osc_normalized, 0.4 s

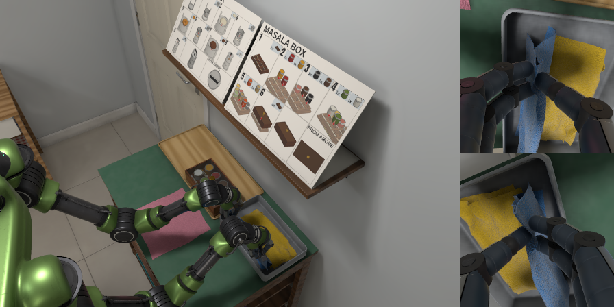R 685 -227 107, 15 0 -99, -96 24 -15, 0, tips 0 -13 146, 12 1 147, -12 1 147. L 698 -34 106, 16 0 -99, 99 3 16, 0, tips 0 6 146, 12 -12 146, -12 -7 147. Base. Camera 226 -738 1343, 38 58 -72, 84 -55 0

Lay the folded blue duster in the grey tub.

[0.043, 0.001, -0.035, -0.003, -0.021, -0.023, 0.99, 0.000, 0.000, 0.000, 0.000, 0.000, 0.000, 0.000, 0.000, 0.000, 0.131, -0.011, -0.034, 0.011, -0.025, -0.067, 1.00, 0.000, 0.000, 0.000, 0.000, 0.000, 0.000, 0.000, 0.000, 0.000, 0.000, 0.000, 0.000]
